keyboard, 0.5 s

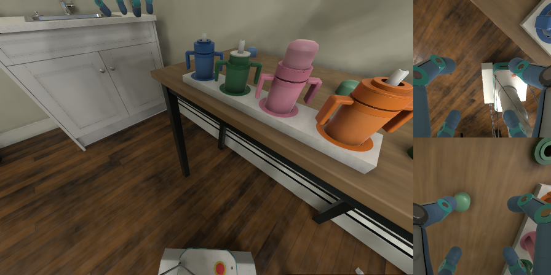R 417 -9 310, -1 100 0, -99 -1 -16, 74, tips 0 -44 123, 44 0 123, 0 44 123, -44 0 123. L -173 15 421, 0 100 0, 78 0 63, 77, tips 0 46 122, 45 0 123, 0 -45 123, -45 0 123. Base. Camera 1001, 0 71 71, 100 0 0

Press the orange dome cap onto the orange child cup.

R> d119 f6 s23 q1
